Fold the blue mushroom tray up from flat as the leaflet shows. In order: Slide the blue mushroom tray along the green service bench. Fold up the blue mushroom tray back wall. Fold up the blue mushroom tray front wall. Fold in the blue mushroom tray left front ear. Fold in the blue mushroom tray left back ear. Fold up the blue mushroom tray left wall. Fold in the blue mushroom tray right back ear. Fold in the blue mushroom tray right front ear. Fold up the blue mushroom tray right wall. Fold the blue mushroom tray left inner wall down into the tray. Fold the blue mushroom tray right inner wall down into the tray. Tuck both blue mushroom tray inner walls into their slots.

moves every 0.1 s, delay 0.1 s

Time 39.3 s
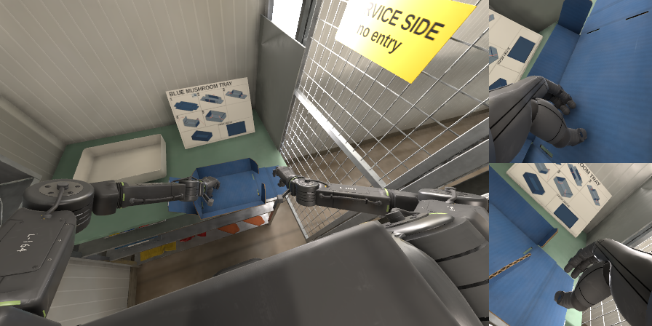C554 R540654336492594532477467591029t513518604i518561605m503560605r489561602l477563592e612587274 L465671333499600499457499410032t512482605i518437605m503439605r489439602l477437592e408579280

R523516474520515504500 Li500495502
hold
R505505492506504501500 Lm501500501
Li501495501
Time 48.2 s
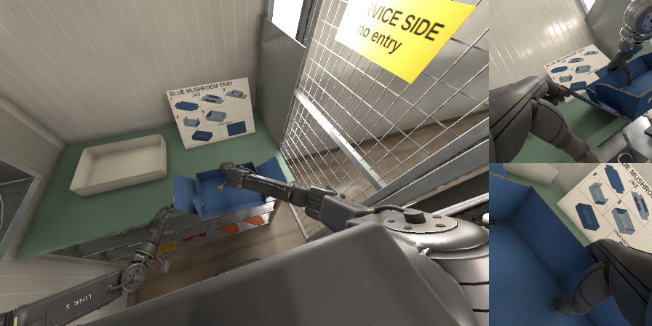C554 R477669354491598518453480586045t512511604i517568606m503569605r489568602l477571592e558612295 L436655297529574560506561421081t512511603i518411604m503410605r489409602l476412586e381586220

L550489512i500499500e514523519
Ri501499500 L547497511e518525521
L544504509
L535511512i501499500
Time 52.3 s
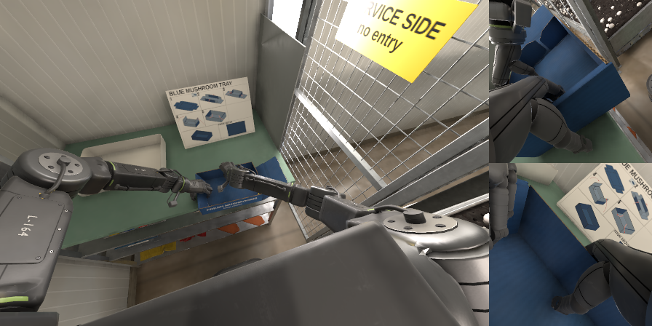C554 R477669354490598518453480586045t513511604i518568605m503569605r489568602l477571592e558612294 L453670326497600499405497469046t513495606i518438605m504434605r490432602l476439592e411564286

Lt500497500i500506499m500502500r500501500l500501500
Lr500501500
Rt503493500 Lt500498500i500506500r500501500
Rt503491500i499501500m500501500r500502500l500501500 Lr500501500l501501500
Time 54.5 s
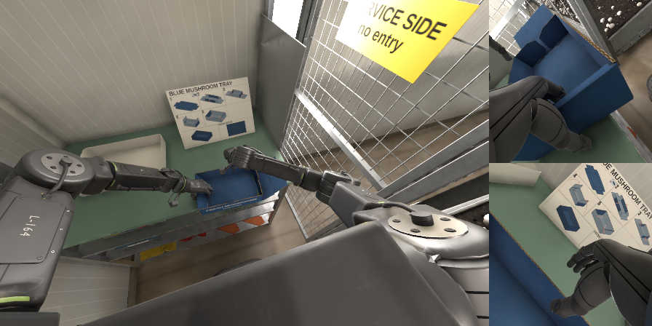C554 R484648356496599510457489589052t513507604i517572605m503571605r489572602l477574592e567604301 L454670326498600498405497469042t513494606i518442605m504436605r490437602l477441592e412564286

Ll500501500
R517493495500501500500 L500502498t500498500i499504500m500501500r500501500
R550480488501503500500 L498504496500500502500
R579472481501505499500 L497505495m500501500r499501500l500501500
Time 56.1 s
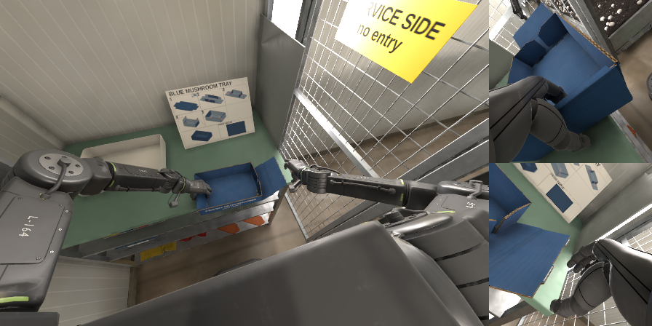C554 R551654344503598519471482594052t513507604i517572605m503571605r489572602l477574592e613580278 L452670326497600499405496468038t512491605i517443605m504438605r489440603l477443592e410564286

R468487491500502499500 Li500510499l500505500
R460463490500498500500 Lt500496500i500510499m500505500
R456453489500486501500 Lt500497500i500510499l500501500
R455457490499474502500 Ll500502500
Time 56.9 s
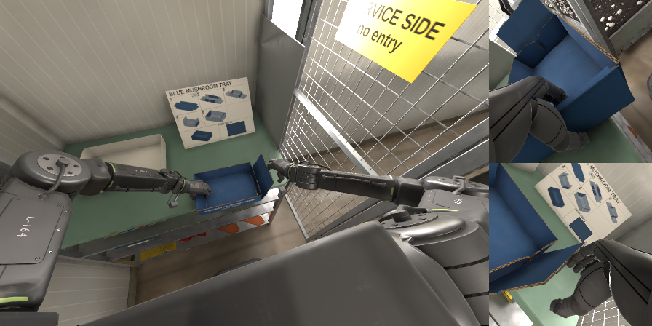C554 R530644340495598517445483582052t513507604i517572605m503571605r489572602l477574592e611581284 L452670326497600499405497469030t512487604i517446606m504444605r489442602l477448592e410565286

R468498499494460498500i501500500 Lt500501500i500505499
R472504499494460495500 Lt501500500m499500500l500501500
R475514500496460493500
R477522500497459494500 Lt500500501i500504499r500499500
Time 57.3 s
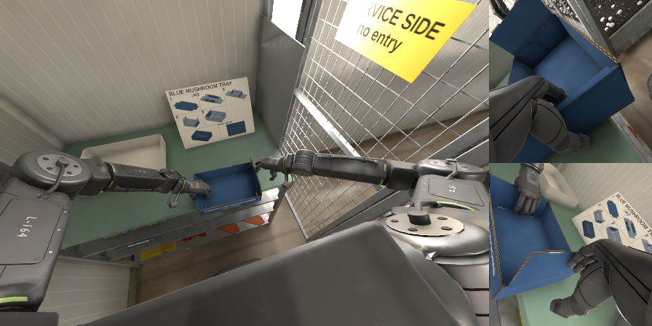C554 R520644339490599507416488552052t513507604i518571605m503571605r489572602l477574592e607577293 L452670326497600499405497469033t513491604i518446606m504444605r489441602l476448592e410565286

R476527501499459495500 L498506498t499500500
R477531501499460496500i501503500
R480534500500465497500i501503500 Lt500499500
R486535500500472497500i501504500
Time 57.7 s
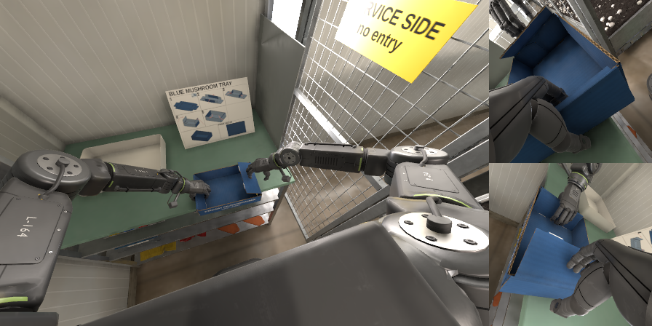C554 R514651339495600501401495513051t513507604i517569605m503571605r489572602l477574592e597579303 L452670326497600499405497469035t513493604i518446605m503443605r489441602l476448592e410565286

R495535501500480497500i501504500
R501530502500487498500i500501500m500502501
R503520502i499499500
Lr500499500
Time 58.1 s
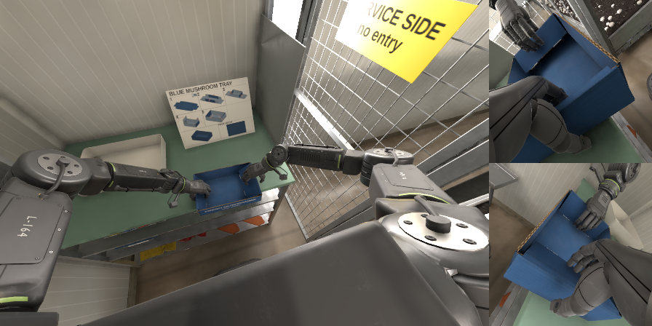C554 R511662340497600499401497485054t513507604i518573605m503573605r489572602l477574592e587586306 L453670326497600499405497469036t513493604i518446605m503443605r489440602l476448592e411564286

Li500504500
Rm501498501
Ri500499500
hold
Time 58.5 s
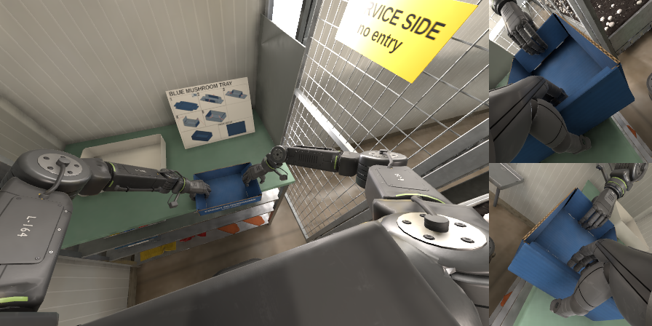C554 R512664340497600499401497484053t513507604i517572605m503573605r489572602l477574592e587587306 L453670326497600499405497469036t513493604i518446606m503443605r489440602l476448592e410564286

Rm500497500
R496501498501499498500t500505500m500500499r500495500l500496500
R489502496501497497500
R486504495501496497500t500505500r500499500l500497500
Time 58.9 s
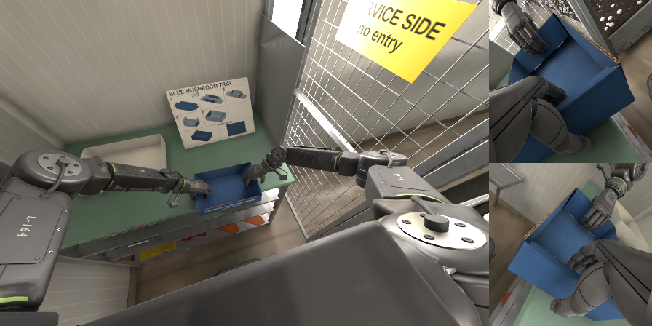C554 R512664340497600499401497484052t513508604i517572605m504573605r489572602l477572592e587587306 L453670326497600499405497469036t513493605i518446606m503443605r489440602l476448592e410564286

R490507496t500504500r500502500l500497500 Le501506499
R496510498500499499500t500504500l500496500
R499511499t500508499i500495500m500498500r500499500l500499500 L497506497
R500512499t502526494i500486499m500493499r500497500
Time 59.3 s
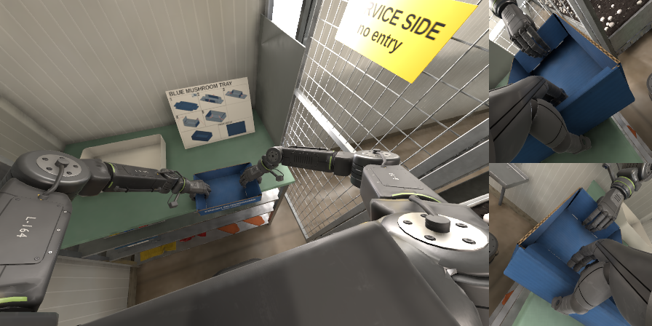C554 R509666339500600500402500480049t513511604i517572605m504573605r489571602l477567592e584589307 L453670326497600499405497469036t513493604i518447606m503443605r489440602l476448592e410565285

R501512500t504541486i500478497m500488499r500494500 Le500505499
R501510500t505543482i500478496m500489498r500494500
R500508500t505542481i499479494m500488498r500494499l500499500 L498506498
R499506499i499482494m500491498r500494499l500494500
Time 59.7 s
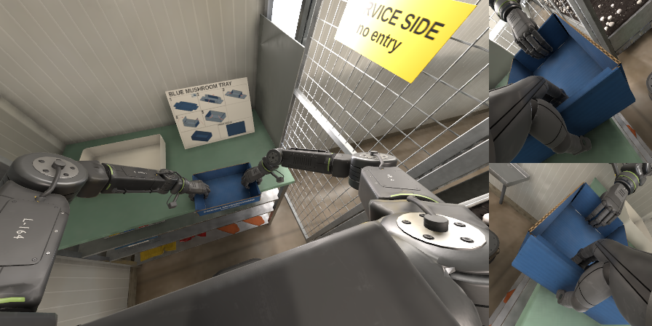C554 R510668340500600500402500481023t513524602i518558604m504561603r489565602l477568592e583589307 L451670326497600500405497468037t513495604i518448606m503444605r489440602l477449592e408566285

R499505499r500494499l500493500
R500505499
R500505500r501496500
R500505500
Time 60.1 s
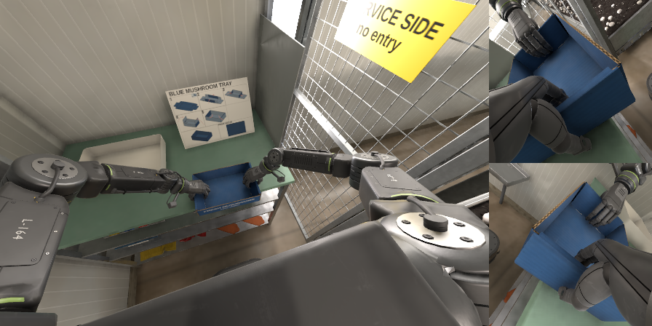C554 R511668340500600500402500481019t512527602i517558604m504559603r489560601l477561592e583589307 L452670326497600499405497468037t513495604i518447606m503444605r489440602l477449592e408566285

R501505500r500496500
R501505500
R501504500r500495499 L499505498
R501504500t505529484
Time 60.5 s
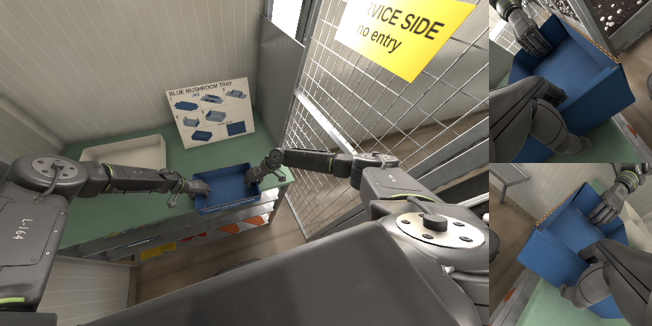C554 R512669340500600500402500480013t513531601i517556604m504557603r489558601l477561592e584589307 L452670326497600499405497468037t513495604i518447606m503444605r489440602l477449592e408566285

R501504500m500496499r500495499
R502504500t504526486r500497500
R501503499t504528484i500482493m500492498r500496500l500496500
R501502499t504526485i500482493m500493499l500494500 L498505498
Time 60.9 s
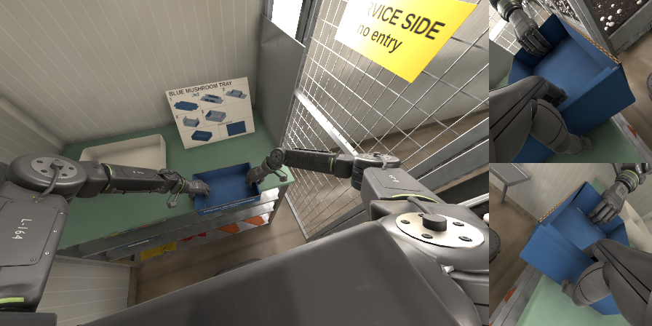C554 R513669340500600500402500480004t513537599i517552603m504555602r489555601l477561592e585589306 L452670325497600499405497468037t513495604i518447606m503444605r489440602l477449592e408565284

R501502499i500481493r501495499
R501503500m500493498r501494498
R502503500m500492497l500496499
Ri497481491
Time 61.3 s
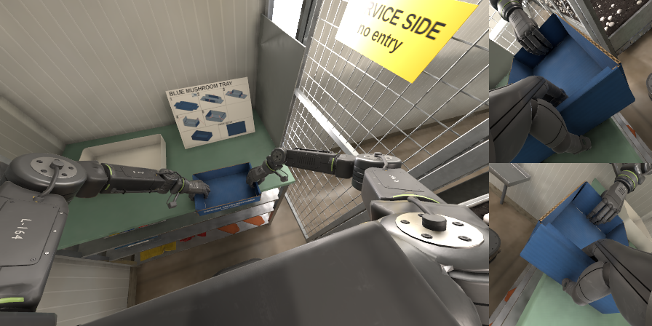C554 R514669340499600500402499480003t514537600i521552604m503554603r490555602l477556592e585589306 L452670325497600499405497468036t513494604i518447606m503444605r489440602l476449592e409565284

R502503499
hold
Ri491481491l501498500
hold
Ri491480490
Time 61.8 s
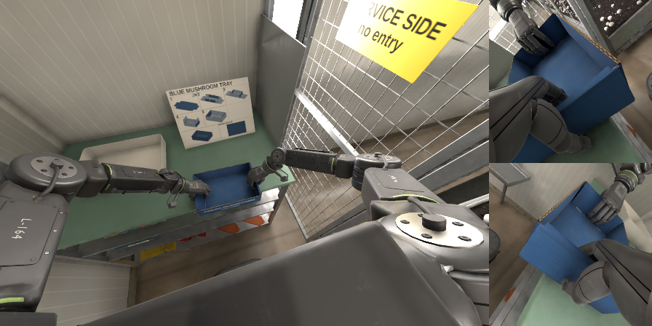C554 R514669340499600500402499481003t514537600i526551604m503554603r490554601l478555592e586589306 L452670325497600499405497468036t513493605i518446606m503444605r489440602l476449592e409565285

hold
hold
Rt505525485i498480491l502497499
L500504497500500500500t500492500i500509498m501502500l501501500
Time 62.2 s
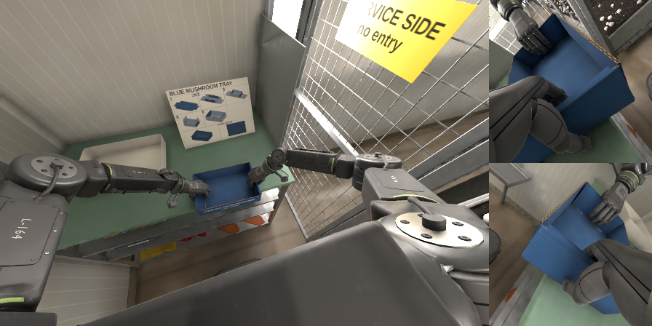C554 R514669340500600500402500480003t512537600i517552604m503554603r490555601l477556592e585589306 L452670326497600499405497468036t513493605i518446606m503444605r489440602l476448592e409565285

L503501495501499498500
Ri491478489l500499500 L505499494501499497500m500501499
Lm500501499l500502500
Lt500498500i499508497l500501500
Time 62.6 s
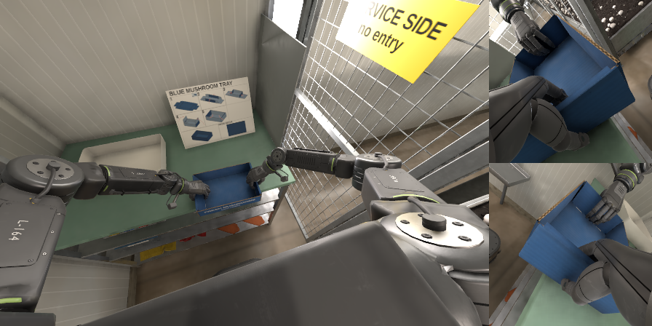C554 R514669340500600500402500480003t514536600i524551604m503553603r490554601l479555592e586589305 L453670324499600500405499468030t513488604i518447606m504445605r489440602l477449592e408566283

Ri497480490m501492496 L502500498
hold
Rt506525485i499481491l502498499
Ri502483493l501498499 L500500499
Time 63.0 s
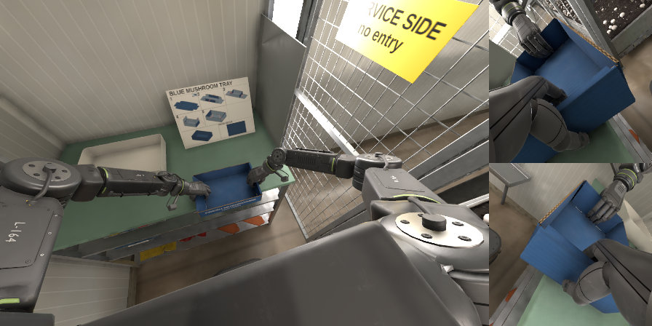C554 R514669340500600500402500480003t512536600i515552604m504553603r490555601l477556592e586589305 L453670324500600500405500468029t513489604i517449605m503445605r489440602l477450592e407566283

L499500499
Ri501482492l500499500 L498500499
Ri499481491 L497500498
L496500498
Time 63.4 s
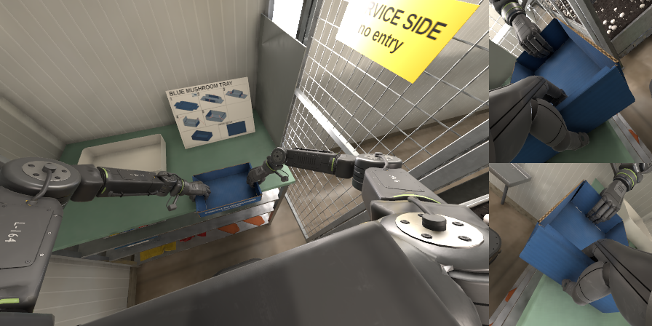C554 R514669340500600500402500480004t513536600i519552604m504554603r490555601l478556591e586589305 L453670324500600500405500468029t513488604i517448606m503445605r489440602l477450592e407566282

Ri497480490r500494498 L495500498
Ri495479489l499499500 L495500498
L494500497t499498500i500509498l500501500
L494500497t499497500i500510497
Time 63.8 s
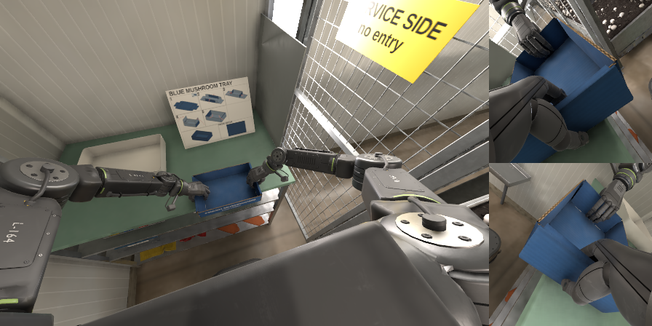C554 R514669340500600500402500480003t514536600i520551604m504554603r490555601l478556592e586589305 L452670323500600500405500468028t513487604i517447606m503445605r489440602l477449592e406566282

Rt505525486i497480490l500498500 L493500497t500495500i500509498m500501500
L492501497t501495499i499510497r500501500l500502499
L492501497t501495499i499511497m500502499
L492501498t501495499i499512496m500503499
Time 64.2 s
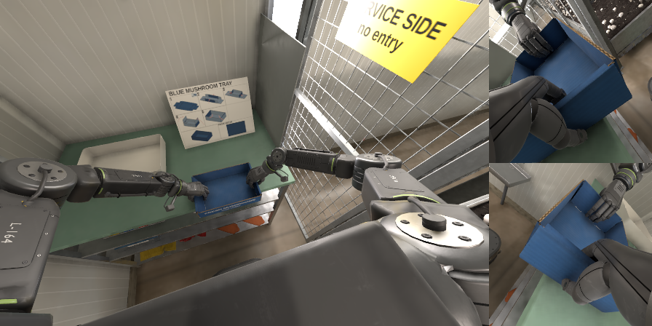C554 R514669340499600500402499480003t513537600i519552604m504554603r490555601l478557592e585589305 L451670323500600500405500468026t512483604i518445607m503444605r489440602l477448592e405566282

Lt501495499i500513496m500504499r500501500
Lt501495499i500515495
Rt505523487m500490496 Lt500494499m500505498r500501500
R500499499500500500500 L500500499500500500500t500494499i499516495r500501500
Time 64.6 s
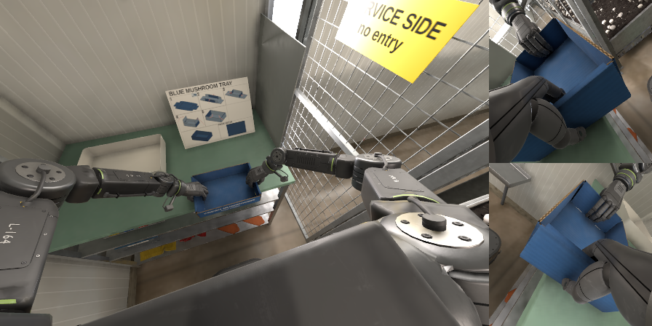C554 R514669340499600500402499480003t513538600i519553604m504555603r490556602l478557592e585589305 L450670323500600500405500468024t513480604i518445607m503443605r489441602l477447592e405566281

Lt500493498m500506498r500501500
Lt500492498i498516494r500502500
Rt505526485i498476489m500487495r501493497l499498499 Lt501484496i498521494m500509499
Lt502481495r500502500
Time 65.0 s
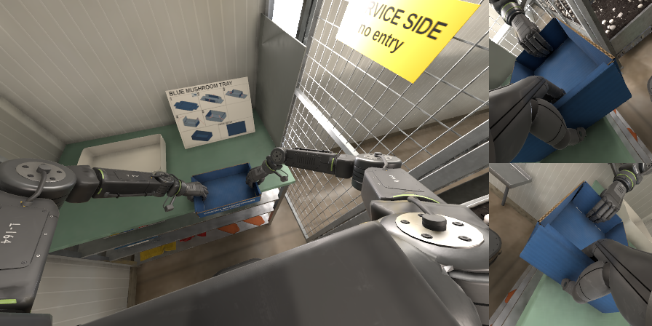C554 R513668339499600499402499479004t514537601i519552604m504554603r490555601l478556592e585589305 L451670323500600500405500468021t512481604i517448606m503447604r489443602l477449592e405565281

Lt502480494i500520494m500508498r500502500
R501501500 L497500498t503478493i500520492m501507497
R503503501501502499500 L492500497500499500500t503477493r500502500
R504505502501503499500 L489500496t501477492i496519492r500502500
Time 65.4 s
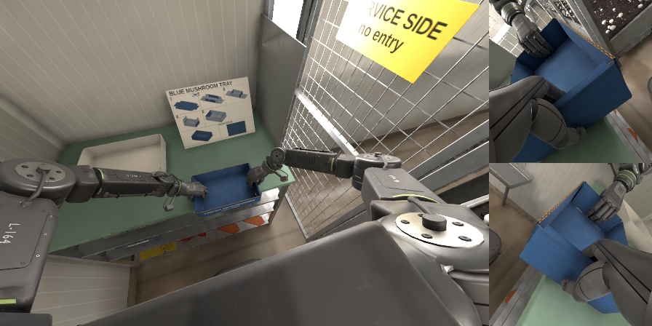C554 R513668339499600499402499479003t513537601i518552604m504553604r490555601l477556591e586589305 L451670323500600500405500468015t514479603i521452606m504451604r489445602l477450591e405565281

R505505502 L490500496t501475491i495520492m500508498r500503500
L493500497i495523490m500510497
Li497524489m500511497r500503499l500501500
Li496526487m500512495r500503499
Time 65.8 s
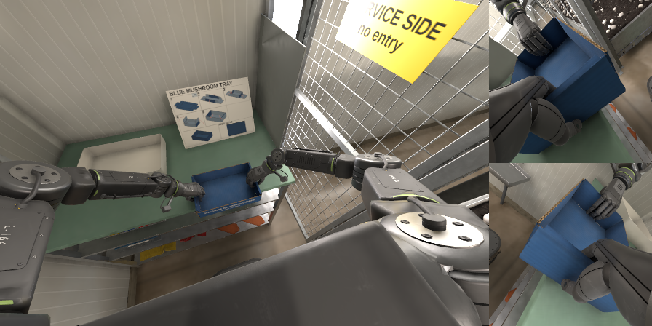C554 R514669340500600500402500480003t513537601i518552604m504554604r490555601l477556591e586589306 L448669322500600500405501468004t513469602i519454607m504452605r489448602l477450591e403566281

Lt502481492i496526487
Rt506526484m500487493r500494498l500498500 Lt502480490m501512494l501502500
Lt502478490i496527486r501502500
hold
R504505501499502499500t505522488i499480491m501488494 L496501499499499499500t503477489
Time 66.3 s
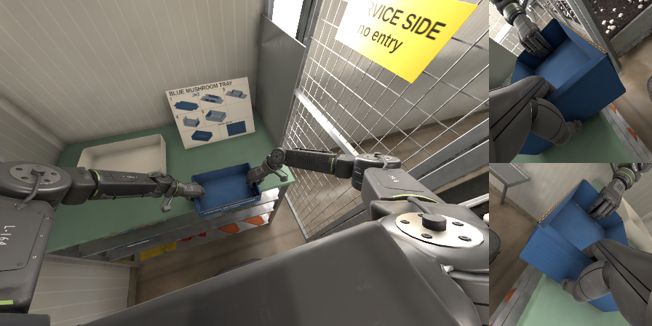C554 R513669340499600500402499480003t513537601i518552605m503554603r490556601l478557591e585589306 L448669322501600500405501468004t513470602i518455606m502453605r490451601l477451592e403566281

R502505501494502499500t504515493i498484493m501490495r500495499l500499500 L497501499495499495500t502482492i497524488m502510495r500501500l500502499
R502507502488501499500t503509497i499488496m500491496r500496499 L497502500490500491500t501487495i497521491m502509496e502516496
R502510503484501499500t504506498i502491497m500493497 L496506501487501487500t501491497i498519492m502508497l500501500
R502513503483501499500t503505499i502493498m500495498r500497499l499500500 L495508501486501487500t500493498i498517493m501507497e509532495
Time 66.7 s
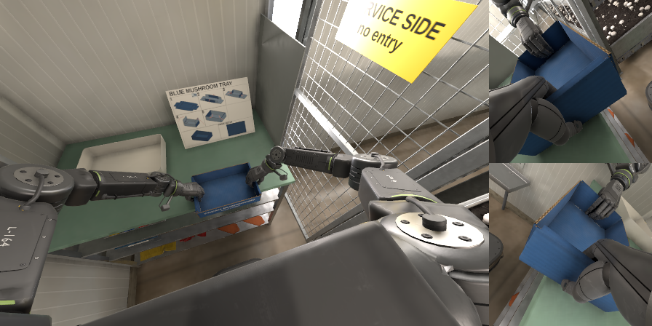C554 R513669340500600493402498480004t513536602i515552604m504554603r490555601l478557592e584590306 L449670322506600495406504468004t513472603i518456606m503454605r490452601l477452591e403567280

R503512502488501499500t502505498m500496499r500498500 L495508500t500494498i498515494m501505498r500499501l500499500
Rt500508497i501495499m499500502r500501501l499500500 L495507499494500495500t500495498i499514494m501504498l500501500
Rt500508497i500496499 Lt501494498i498512495m500503499
Rt500507497i500496499 Lr500501500l499500500
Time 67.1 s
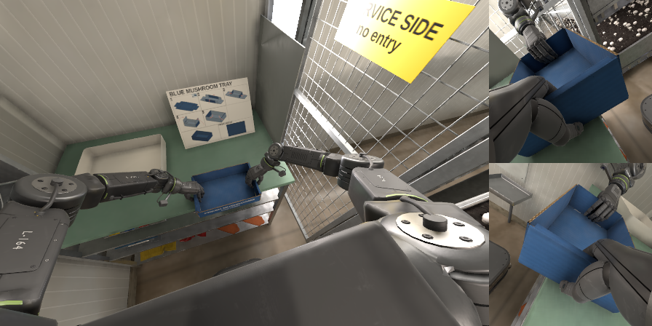C554 R512670341500598483402496480006t514534603i517552604m503554604r490555602l477557592e577592309 L448671324515598486406510468005t513474603i521457606m504456604r490451602l477453592e405575280

Lt501494499
Rt500506498i500496499r500499500 Lt501495499l500501500
Ll501500500
Rt500505498 Li498511496
L496507499497499498500
